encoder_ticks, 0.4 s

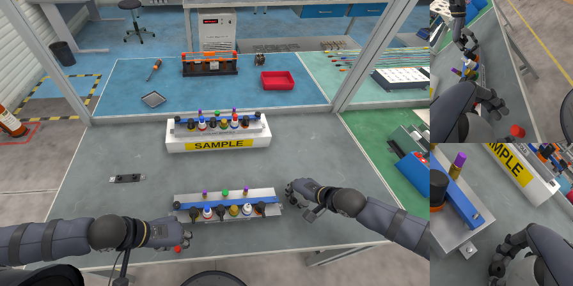R joints 31 60 -70 107 35 -33 28, 446 -230 16, 0 0 -100, 84 54 0, 19, tips 15 28 124, 24 62 125, 6 62 125, -10 40 66, -21 40 59. L joints 7 67 -64 136 30 -36 3, 237 141 59, 1 -3 -100, -38 93 -4, 29, tips 15 -25 125, 23 -69 125, 7 -69 125, -10 -40 66, -21 -39 59. Torso joints 849. Base. Camera 125 10 694, 62 8 -78, 14 -99 0
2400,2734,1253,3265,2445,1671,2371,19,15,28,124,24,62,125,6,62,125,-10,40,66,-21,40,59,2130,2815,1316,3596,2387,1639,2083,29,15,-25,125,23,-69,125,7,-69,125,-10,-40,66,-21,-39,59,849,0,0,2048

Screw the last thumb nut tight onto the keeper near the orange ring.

2412,2750,1259,3297,2460,1648,2372,2,16,51,117,22,50,122,6,53,121,-10,40,61,-20,40,56,2129,2815,1316,3596,2387,1640,2083,28,15,-25,125,23,-69,125,6,-69,125,-10,-40,66,-22,-39,59,849,0,0,2048
